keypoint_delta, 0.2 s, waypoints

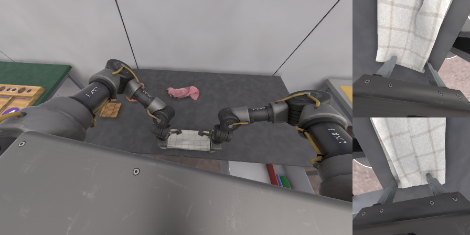R 210 707 219, 1 100 7, 7 -7 100, 76. L -68 707 239, 0 100 7, -7 7 -100, 75. Base. Head 12 60. Camera 1523, 0 87 50, 100 0 0

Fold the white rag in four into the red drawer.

R501501508500501507500500498 L501500509500501500500500500 B500500500
